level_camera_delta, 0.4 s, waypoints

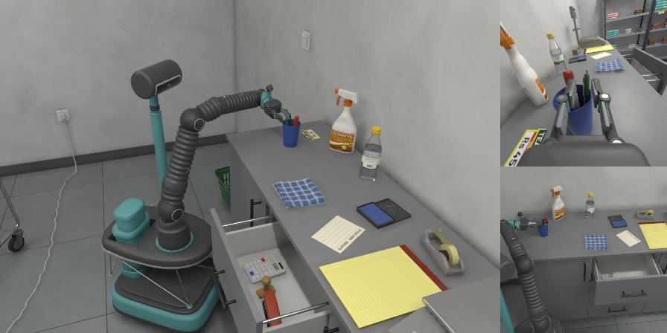R 150 684 1536, 41 2 -91, -91 12 -41, 26. Camera 1675, 0 52 85, 100 0 0

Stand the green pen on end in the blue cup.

R480456532500500500540
